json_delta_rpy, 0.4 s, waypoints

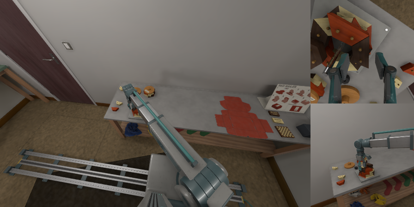R 554 459 110, 0 0 -100, -51 86 0, 51. Base. Camera 28 180 899, 60 8 -80, 14 -99 0

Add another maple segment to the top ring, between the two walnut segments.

{"arm": {"position": {"x": 38.7, "y": 86.0, "z": 10.0}, "rotation": {"roll": 0.0, "pitch": -0.2, "yaw": 19.4}}}
